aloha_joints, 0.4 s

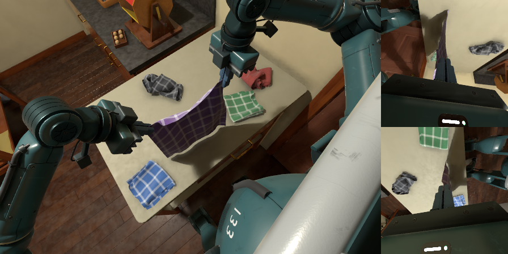R joints 105 43 -75 109 111 -103 -20, 393 -145 1109, 2 12 -99, -100 -2 -3, 2. L joints 90 48 -61 114 110 -87 -18, 394 100 1106, 5 -50 -87, 100 2 5, 2. Torso joints 365. Base. Camera 153 85 1505, 41 -17 -90, -56 -83 -9
[1.571, 0.835, -1.067, 1.993, 1.921, -1.519, -0.322, 0.02, 1.833, 0.758, -1.304, 1.908, 1.933, -1.797, -0.352, 0.02, 0.365, 0.000, 0.000, 0.000]

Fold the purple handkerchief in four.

[1.524, 0.824, -1.091, 1.943, 1.893, -1.509, -0.376, 0.05, 1.786, 0.733, -1.336, 1.850, 1.893, -1.794, -0.399, 0.00, 0.365, 0.000, 0.000, 0.000]
